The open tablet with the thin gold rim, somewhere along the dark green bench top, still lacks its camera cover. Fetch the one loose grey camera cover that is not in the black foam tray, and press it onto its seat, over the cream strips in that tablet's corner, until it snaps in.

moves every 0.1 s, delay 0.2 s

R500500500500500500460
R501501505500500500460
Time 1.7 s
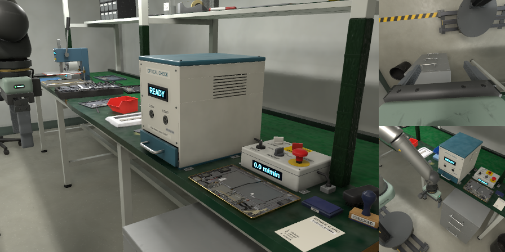C516 R412555414500600500445500583110e359432449

R502502512500499500460
R504504524500498500480
R507507538500498500500
R510509550500498500500
R510510557500497500500
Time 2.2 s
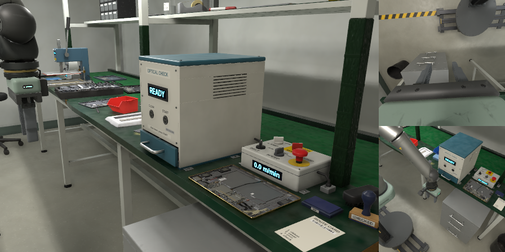C516 R414556422500600500443500582052e359432451

R511511560500496500500
R511511561500497500500
R511511561500497500500
R511511561501497500500
R511511561501497500500
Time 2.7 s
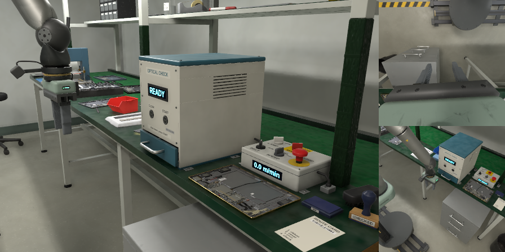C516 R420562454500600499439500579052e364432461

R512511561500496500500
R511511561500496500500
R511511561501497500500
R511511561501497499500
R512511561500497499500
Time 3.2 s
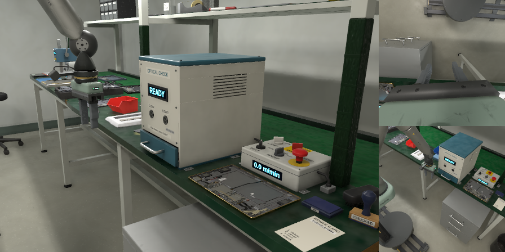C516 R427569492500600500433500574052e375438478

R513511561500497500500
R514511560500497500500
R514511559500497500500
R515511560501497500500
R517512560501498500500
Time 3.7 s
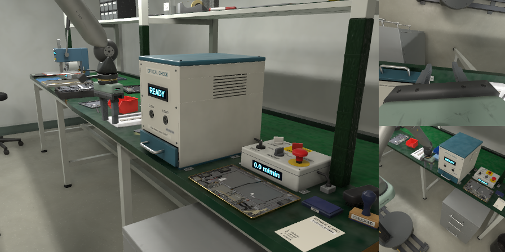C516 R434575522500600499429500571052e382446493

R518511559500498499500
R517510556500498499500
R516510552501498500500
R514509544
R511507535500499499500
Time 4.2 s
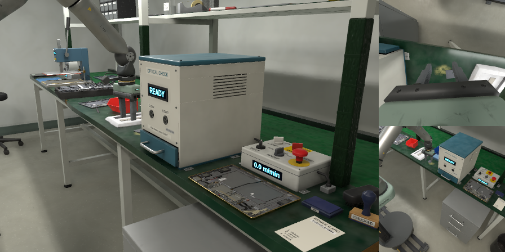C516 R444581555500600499426500568052e390461511

R508504525500499499500
R505503516
R503502509
hold
hold
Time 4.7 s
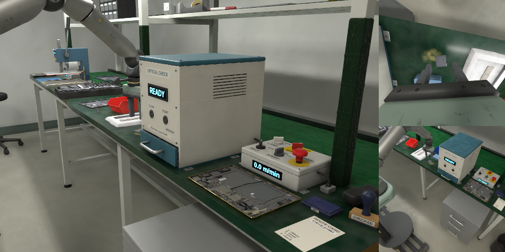C516 R448584570500600499425500566052e393473521

hold
hold
R501506500
R502514500500499500500
R504521500
R504523500
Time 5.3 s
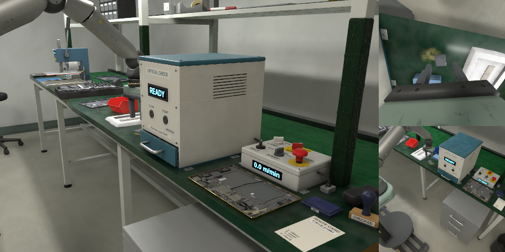C516 R449586570500600500425500566052e393475521

R503522500
R502518500
R501511500
R500507500
hold
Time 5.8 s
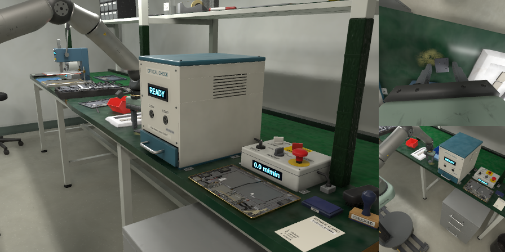C516 R451597570500600500425500566052e396483523

hold
R500501500500499500478
hold
R500501499500500500500
hold
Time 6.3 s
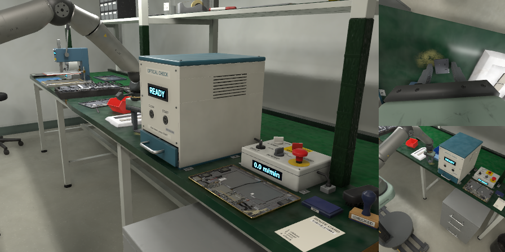C516 R451598570500600500424500565035e397484523

hold
R500501500500500500492
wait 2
R500494500
R499485497500501500500
R496474487500507500500
R492470475500514500500
R488474459500522500500
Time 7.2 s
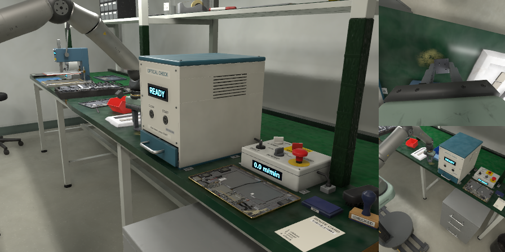C516 R450593569500600500426500567035e395478521

R484481447500529501500
R483485441500531501500
R484486440500531500500
R488487440500531500500
R493488439499529501500
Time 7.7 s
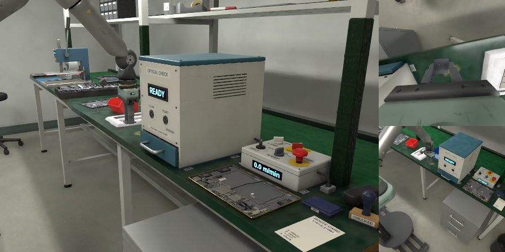C516 R443582546500600501460500592035e388460512

R500491443499525501500
R505494449500521501500
R508497458500516500500
R510499468499511500500
R508500479499507500500
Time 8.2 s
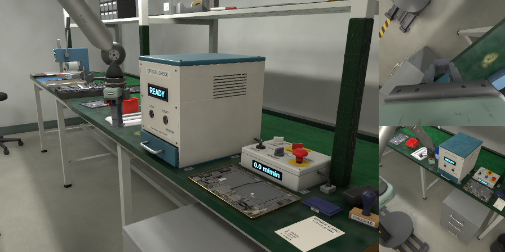C516 R440576514500600500511500599035e384449499

R506500487500504500500
R503500494
R501500499
hold
hold
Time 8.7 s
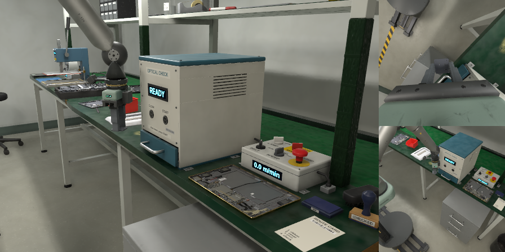C516 R444576503500600500524500597035e386449494

B500499500
B500492500
B500480500
B500466500
B499454500
B499446499
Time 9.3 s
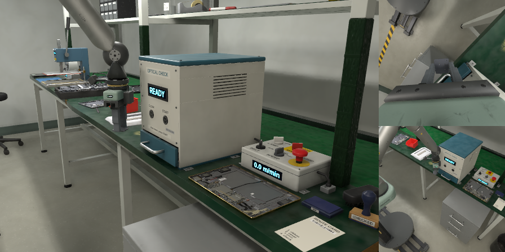C516 R446576500500600500524500597035e388449491

B500442499
B499441500
B499445500
B500452499
B500462499
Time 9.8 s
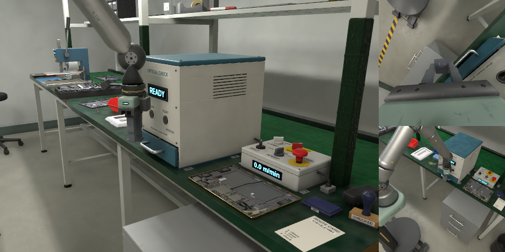C516 R462576475500600500524500597035e404449466

B500474500
B500487500
hold
hold
hold
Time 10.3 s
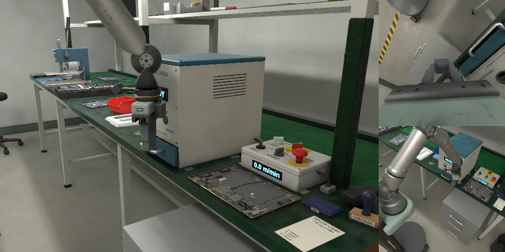C516 R473576459500600500524500597035e414449450

hold
hold
R505500495500502500500
R512501488500505500500
R523502478500509500500
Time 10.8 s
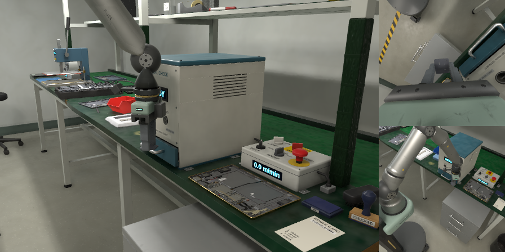C516 R473576459500600500525500597035e414449451

R533503470500513500500
R542504465500515500500
R547504462500517500500
R550504461500517500500
R551504461500517499500
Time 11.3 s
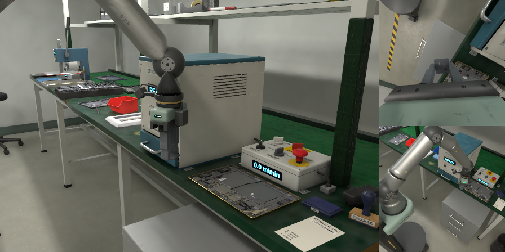C516 R493578442499600500549500587035e425459445

R550504461500517499500
R549503462500516499500
R547504465500515499500
R543504468500514499500
R535503474500512499500
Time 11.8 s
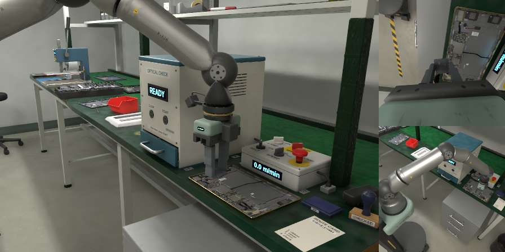C516 R518579422500600500572500570035e438476436

R527502480500509499500
R519501487500506500500
R511501492500504500500
R505501496
hold
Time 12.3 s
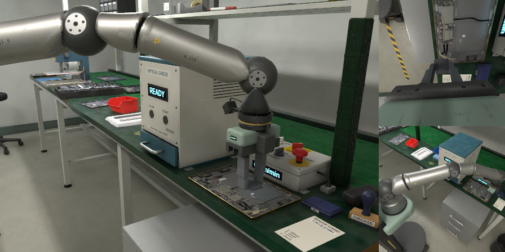C516 R533581411499600500583500555035e446501426

hold
hold
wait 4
R500504501
R501510503
R501518506
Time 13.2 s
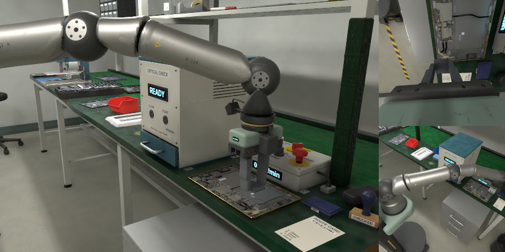C516 R534581410500600500584500555035e446503424

R501523507500499500500
R501522505
R501519503
R501515502
R501512501
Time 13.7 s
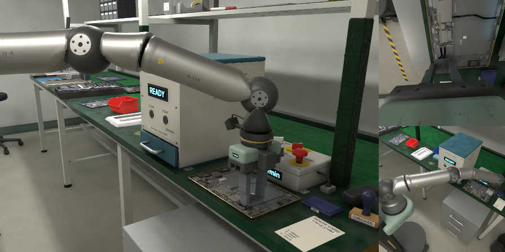C516 R534591413500600500583500556035e447510425

R500508500
R500505500
hold
R500501500
hold
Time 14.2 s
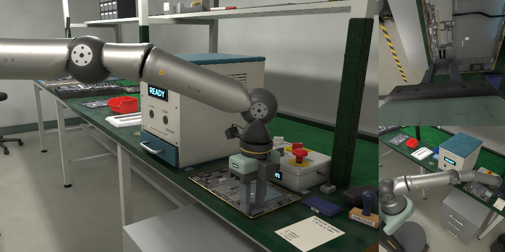C516 R535596413500600500583500555035e448515425

hold
hold
hold
R500500501
hold
hold
R500500501500500500510
R500500501500500500507
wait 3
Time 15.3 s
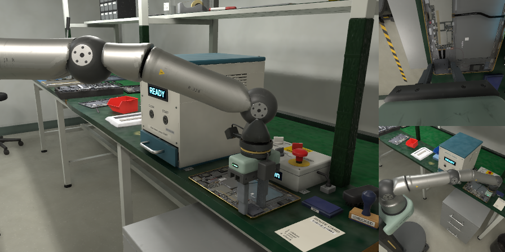C516 R535596414500600500583500556043e448515425

R500497499
R500495499
R500496499
hold
hold
R499500500500500500472
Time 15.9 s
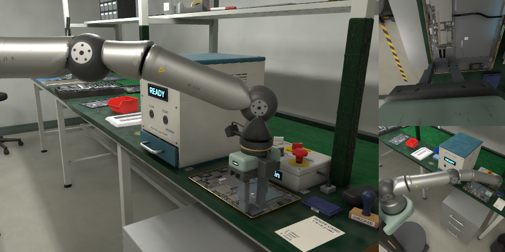C516 R535595413500600500583500556042e448514425

hold
hold
hold
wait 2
R500502500
R500504500
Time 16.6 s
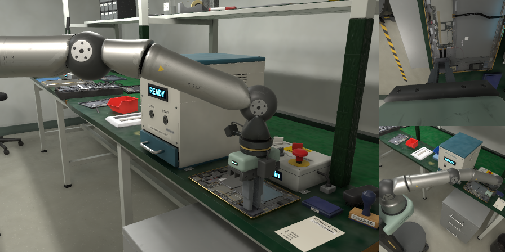C516 R534595413500600500583500556014e448513425

R501506500
R500507500
R500509500
R500511500
R500512500
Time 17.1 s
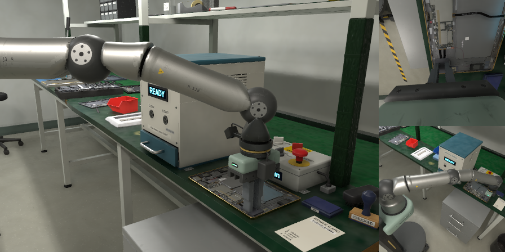C516 R534596413500600500583500556014e448515425

hold
hold
hold
R500501500
R500499501
R499486500
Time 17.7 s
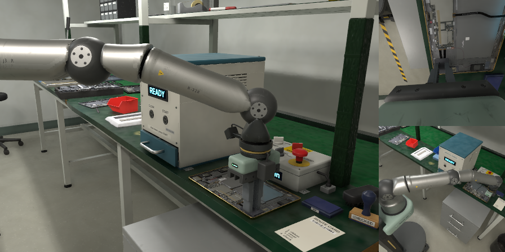C516 R534596413500600500583500556014e448516424

R497472499500500500540
R494464496500500500540
R491466493500500500540
R491471493500500500540
R492478495500500500540
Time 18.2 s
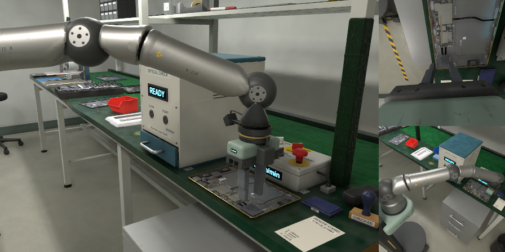C516 R533586412500600500583500556050e447504426

R494486497500500500522
R497491498
R499496499
hold
hold
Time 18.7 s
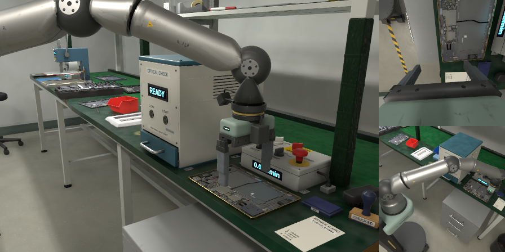C516 R529575410500600500583500556110e444491427

hold
hold
hold
R500500499
hold
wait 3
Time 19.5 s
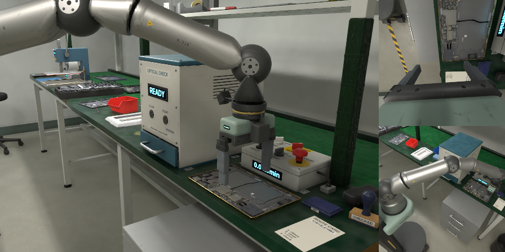C516 R529575410500600500583500556110e444491426

hold
hold
hold
hold
hold
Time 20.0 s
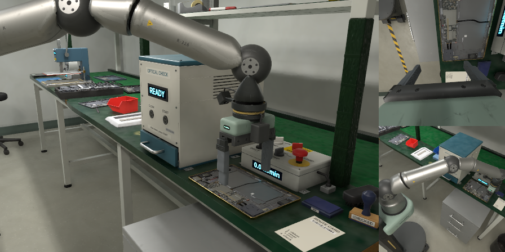C516 R529575410500600500583500556110e444491426

hold
hold
hold
hold
hold
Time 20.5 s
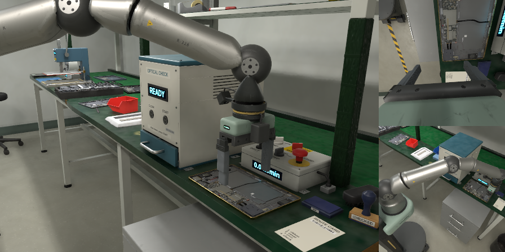C516 R529575410500600500583500556110e444491426

done
